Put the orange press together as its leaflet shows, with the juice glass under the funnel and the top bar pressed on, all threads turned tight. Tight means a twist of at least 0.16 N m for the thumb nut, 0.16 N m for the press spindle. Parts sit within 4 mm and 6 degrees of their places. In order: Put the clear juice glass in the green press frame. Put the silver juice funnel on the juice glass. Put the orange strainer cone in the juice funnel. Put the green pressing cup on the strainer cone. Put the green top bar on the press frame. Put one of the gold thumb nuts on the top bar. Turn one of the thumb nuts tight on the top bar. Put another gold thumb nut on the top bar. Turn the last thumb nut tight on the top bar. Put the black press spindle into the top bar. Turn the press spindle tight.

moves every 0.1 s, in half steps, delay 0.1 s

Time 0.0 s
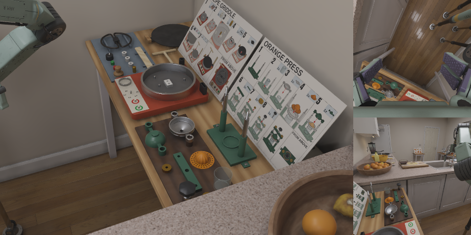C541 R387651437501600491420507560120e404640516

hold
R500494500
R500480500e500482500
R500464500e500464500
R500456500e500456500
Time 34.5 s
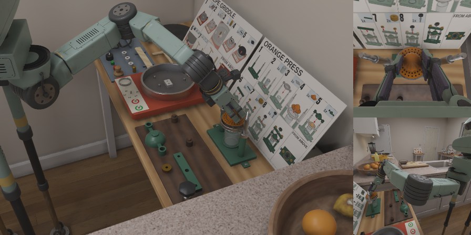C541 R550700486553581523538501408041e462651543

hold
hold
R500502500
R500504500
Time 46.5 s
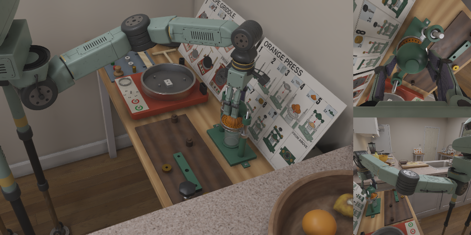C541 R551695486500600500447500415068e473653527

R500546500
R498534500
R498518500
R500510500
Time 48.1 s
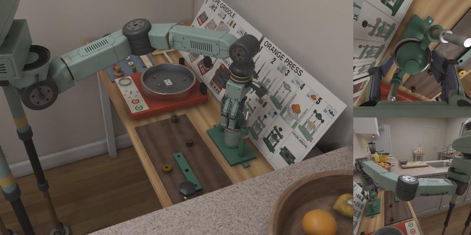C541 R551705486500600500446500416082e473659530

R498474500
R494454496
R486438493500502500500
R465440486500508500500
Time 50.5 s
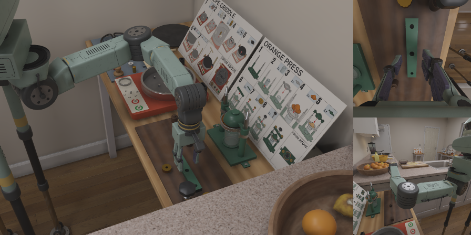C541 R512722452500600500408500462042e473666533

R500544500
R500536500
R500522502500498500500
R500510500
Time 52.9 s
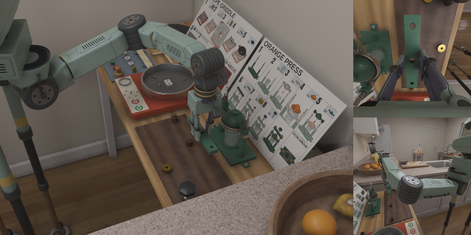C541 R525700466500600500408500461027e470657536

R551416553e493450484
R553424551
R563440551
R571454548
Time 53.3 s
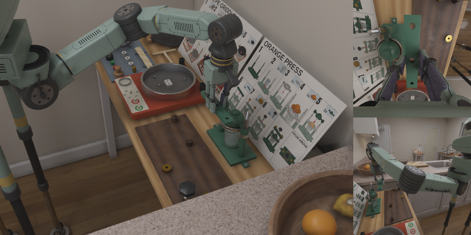C541 R536682478500600500408499461027e468647533

R568482538
R560502531
R539514518
R523514509
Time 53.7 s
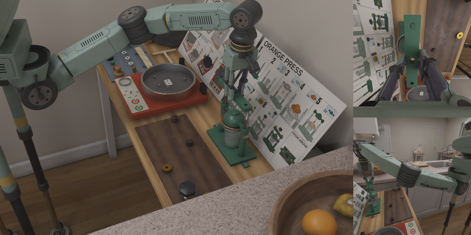C541 R550679486499600500408499461027e472645524

R508510502
hold
hold
R500500500
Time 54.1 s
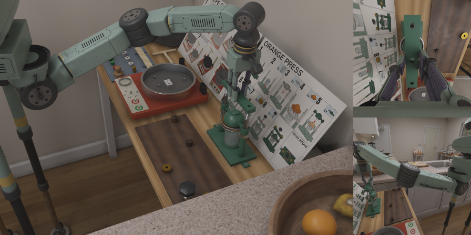C541 R551681486500600500408500461027e473646523

hold
R500502500
R500506500
R500508500
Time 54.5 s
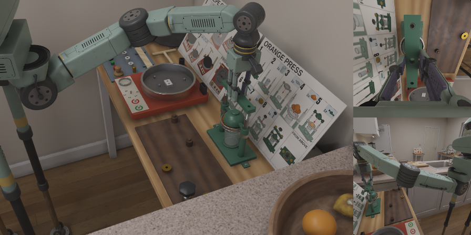C541 R551681486500600500408500461027e473647523

R500508500
R500508500
R500506500
hold
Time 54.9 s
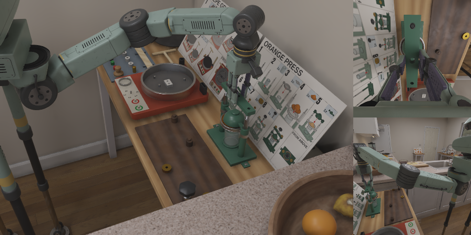C541 R551683486500600500408500461027e473648524

R500500500
hold
hold
R500506500
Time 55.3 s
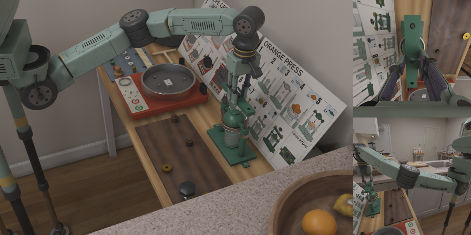C541 R551684486500600500408500461027e473648524

R498512500
R498520500
R500524500
R500522500
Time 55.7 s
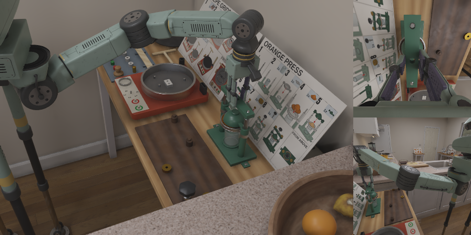C541 R551687486500600500408500461027e473649525

R500518500
R500514500
R500518500
R500522500
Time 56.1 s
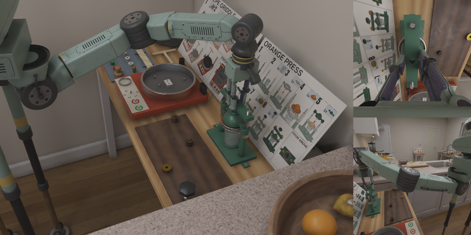C541 R551689486500600500408500461027e473650526

R500524500
hold
hold
R500516502
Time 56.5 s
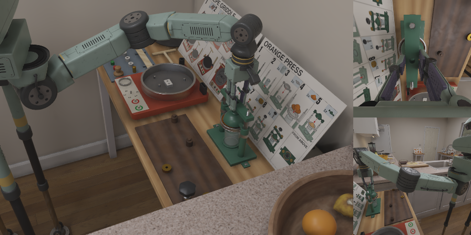C541 R551689486501600500408501461027e473651526

R500508502
R500500500
R500494500
hold
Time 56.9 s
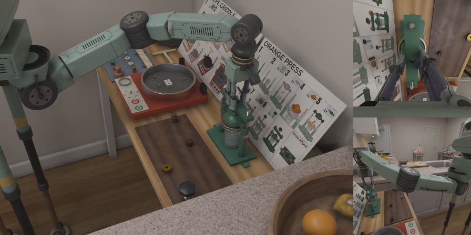C541 R551689486501600500408501461027e473651526

hold
R500498500500500500500
hold
hold
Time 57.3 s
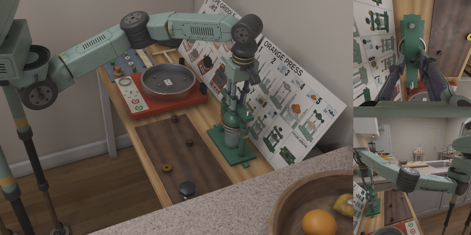C541 R551689486500600500408501461027e473650526

hold
hold
hold
hold
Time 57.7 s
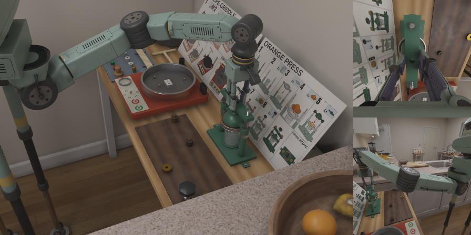C541 R551689486500600500408501461027e473650526

hold
R500500500500500500514
hold
hold
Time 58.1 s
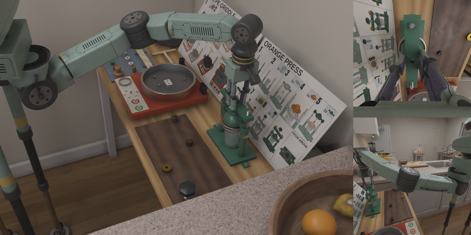C541 R551689486501600500408501461029e473650526

hold
hold
hold
hold
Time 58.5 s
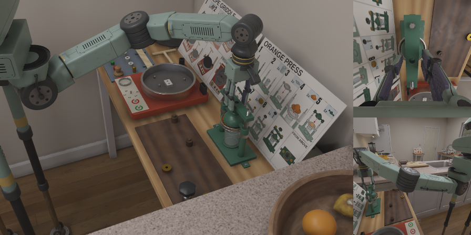C541 R551689486501600500408501461042e473650526

hold
R498484500
R494470498500498502500
R473460489500492502500
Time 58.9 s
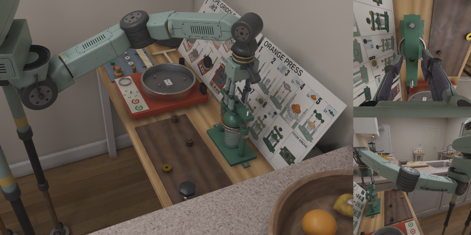C541 R551687486500600500408500461042e473650526

R453462479500484500500
R428476470500474500500
R410494461500466500506
R407518457500464502500
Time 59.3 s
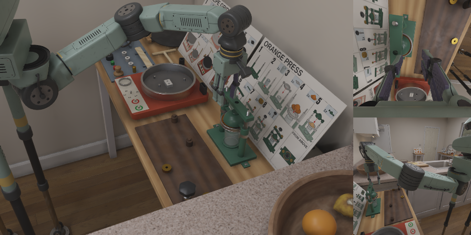C541 R539681481500600500415501448042e469645530

R409538453498462502500
R415556451498462502500
R423566454498462502500
R427572454498462502500
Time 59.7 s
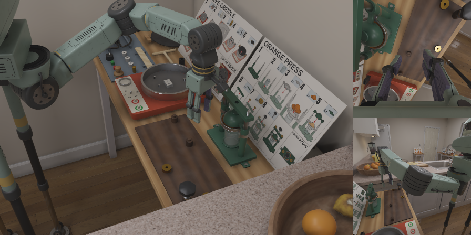C541 R520690471501600500433501426048e463645538

R427576452498462502500
R429580452500462502500
R437574457500464502500
R446572465498466502500
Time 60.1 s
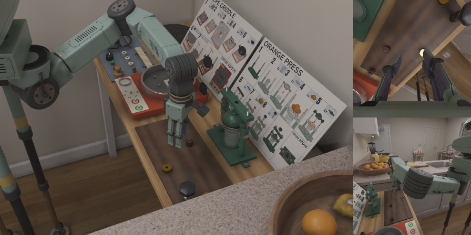C541 R505706461500600501456501410048e462646540

R458566472498468500500
R473552484498476500500
R488532493498486500500
R496514496
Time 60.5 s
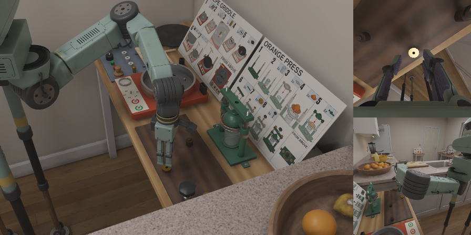C541 R497719456500600500475500403048e464649539

hold
R500500500
hold
R500502500500500500494
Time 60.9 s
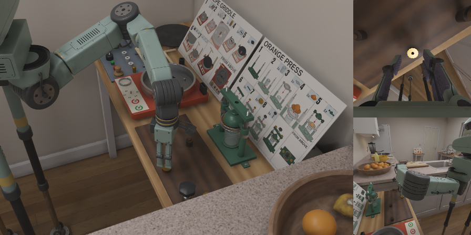C541 R497720455500600500477500403048e464649540

R500516500
R500532498
R500542496
R500542496
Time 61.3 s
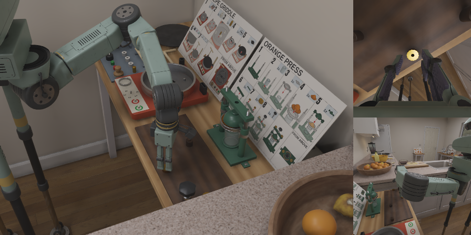C541 R497725455500600500477500403042e465651539

R500532498
R498522500
R500510500
hold
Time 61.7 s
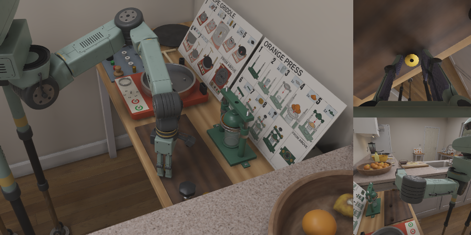C541 R496731455500600500476500403042e466654539

hold
R500500502500500500469
hold
hold
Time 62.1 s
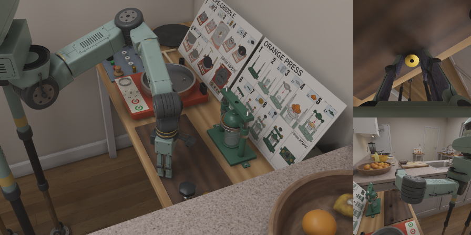C541 R497731455500600500477500403037e466654539

hold
hold
hold
hold
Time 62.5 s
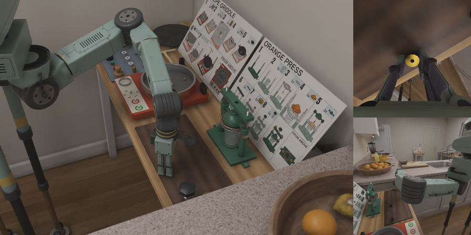C541 R497731455500600500476500403028e466654539

hold
R500488500
R502472502500498500500
R509448512500494500500
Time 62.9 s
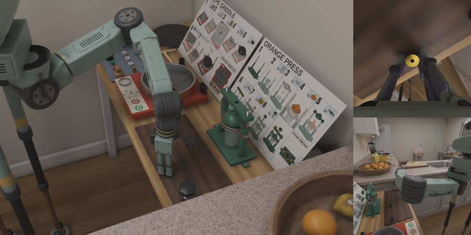C541 R497729455500600500477500403028e466654539

R517434521500488500500e483478511
R528428532500478502500
R539432544502470502500
R547434553502464500500e483498519
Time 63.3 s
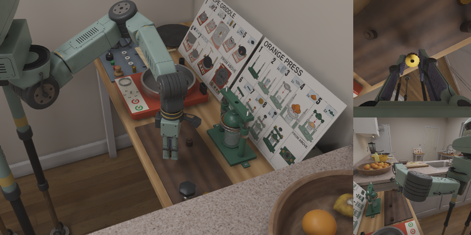C541 R501715461500600499489499401028e462649542

R547436557500462500500e485506519
R549438559500462500500e483490513
R549438557502462500500
R549438555502464500500
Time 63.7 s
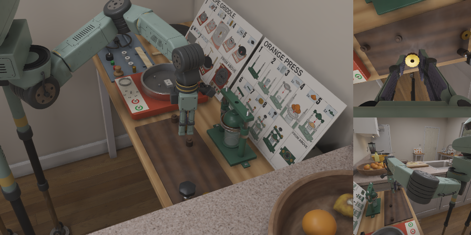C541 R512701473499600499517499401028e458647545

R549440557502464500500
R551438559500462500500
R551440557500462498500
R551446553502462498500
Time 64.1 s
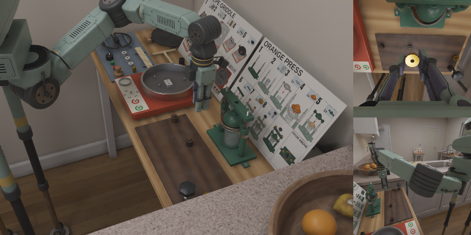C541 R523688486499600499544500410028e455641545

R555450553502462500500
R561464549502464500500
R567478542502464498500
R562496533502468498500
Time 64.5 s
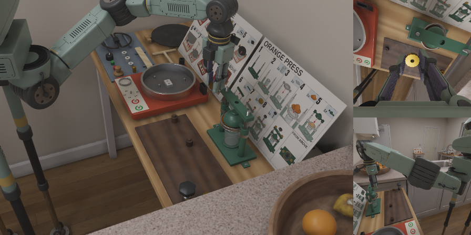C541 R535678497499600499567500426028e457637540

R551508523502476498500
R533516514502486498500
R516516507500494498500
R506510502
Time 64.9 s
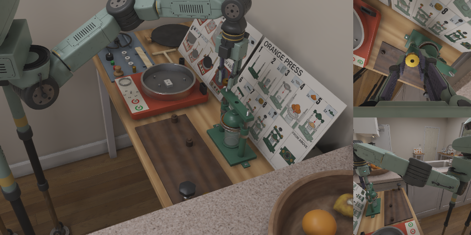C541 R545680501500600500578500437028e463639534

hold
hold
hold
R500502500
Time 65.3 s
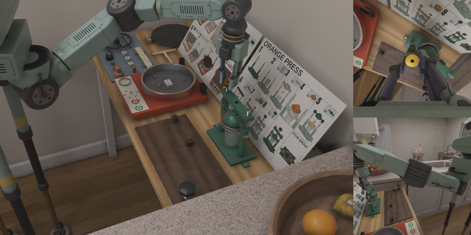C541 R545681502500600500578500438028e463639534

R500506500
R500510500
R500510500
R500510500
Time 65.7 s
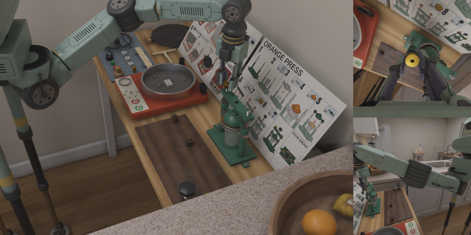C541 R545682502500600500578500437028e463640535

R500510500
R500510500
R500510500
R500508500
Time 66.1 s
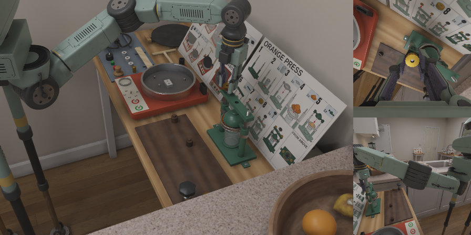C541 R545684502500600500578500438028e463641536

R500500500
hold
hold
hold
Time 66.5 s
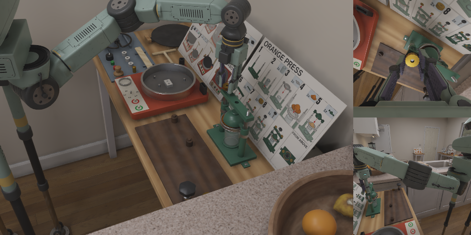C541 R545684502500600500578500438028e463641536

hold
hold
R502500500500532500500
R502500500500568500500
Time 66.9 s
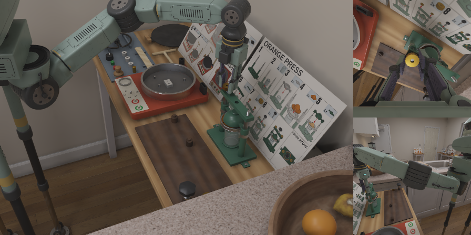C541 R545684502500600500576500435028e463641536

R502500500500592500500
R502500500500604500500
R500500500500608500500
R500500500500610500500
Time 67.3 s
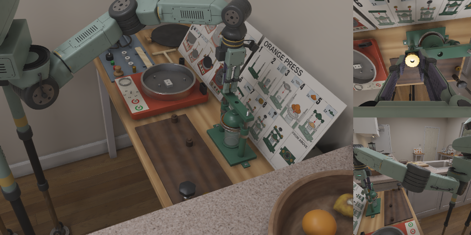C541 R545684502500600500516500401028e464643536

R500500500500608500500
R500500500500610500500
R500500500500608500500
R500500500498608500500
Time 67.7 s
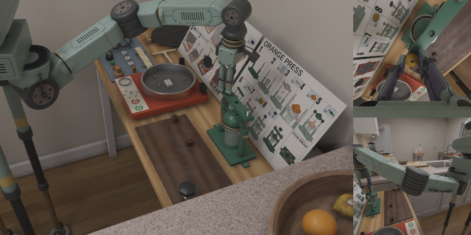C541 R545684501500600500440500420028e465646536

R500500500498610500500
R500500500500610500500
R500500500500610500500
R500500500500612500500
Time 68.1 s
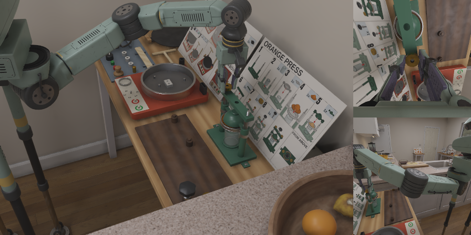C541 R545684501500600500401500489028e466649537

R500500500500610500500
R500500500500608500500
R500500500500610500500e496490500
R500500502500610500500
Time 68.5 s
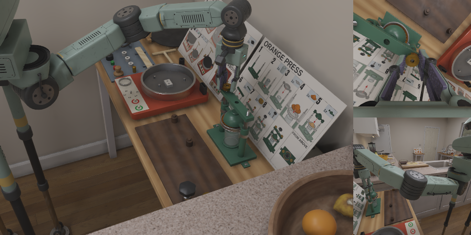C541 R545685501500600500424500565028e466651537

R500500502500608500500
R500500502500608500500
R500500502500598500500
R500500502500584500500
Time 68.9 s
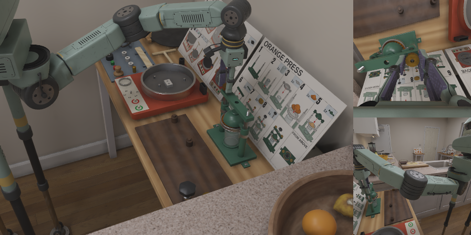C541 R545685501500600500494500600028e466650537

R502500502500548500500
hold
hold
hold
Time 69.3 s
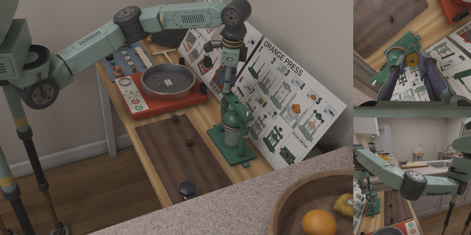C541 R545685501500600500524500597028e467651537

R500500500500500500500
hold
hold
hold
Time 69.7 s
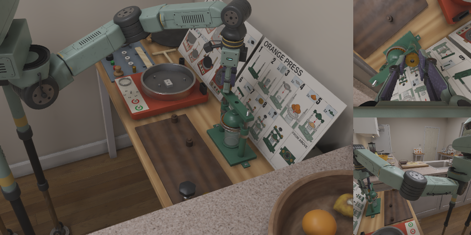C541 R545685501500600500524500597028e467651537

R502500502500466500513
R502500502500432500500
R500500502500410500500
R500500500500400500500
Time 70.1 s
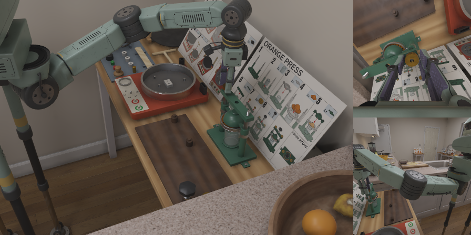C541 R545685502500600500491500600037e467651537

R500500500500396500500
R500500498500392500500
R500500500500392500500
R500500500500394500500
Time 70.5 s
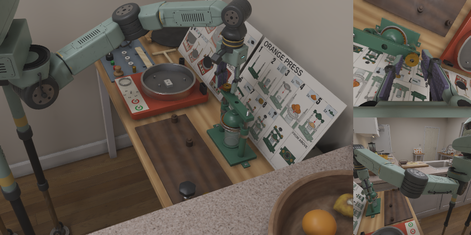C541 R545685501500600500424500564041e466649537

R500500500500394500500
R500500500500396500500
R500500500500392500500
R500500500502394500500
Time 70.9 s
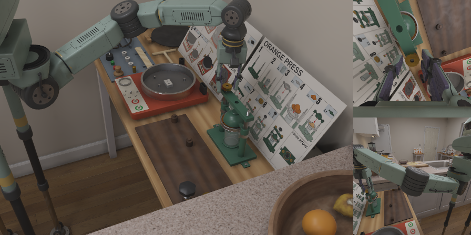C541 R545685501500600500400500491041e465647537

R500500500502394500500
R500500500500394500500
R500500502500394500500
R500500500500396500500
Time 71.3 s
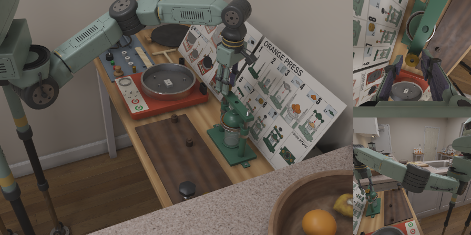C541 R545685502500600500437500422041e464644536

R500500500500394500500
R500498500500392500500
R500500500500394500500
R500500500500394500500
